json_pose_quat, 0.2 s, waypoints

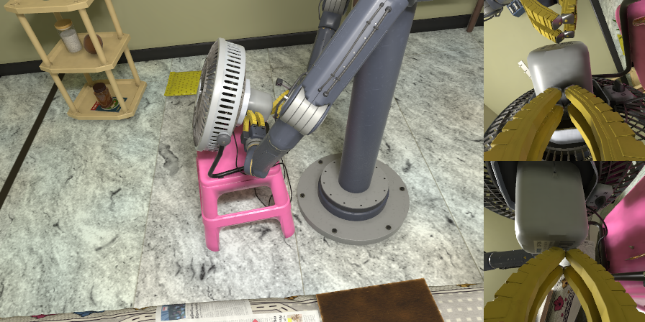R 374 1 614, 73 68 2, 20 -18 -96, 0. L 456 60 664, 5 -100 2, 43 0 -90, 4. Camera 424 1111 1589, 6 -67 -74, -100 2 -10
{"right": {"position": [0.374, 0.001, 0.614], "rotation": [0.613, -0.673, 0.189, -0.370], "gripper": 0.000}, "left": {"position": [0.456, 0.060, 0.664], "rotation": [0.174, 0.135, 0.685, -0.694], "gripper": 0.004}}

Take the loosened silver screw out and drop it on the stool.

{"left": {"position": [0.455, 0.058, 0.666], "rotation": [0.127, 0.088, 0.696, -0.701], "gripper": 0.001}}
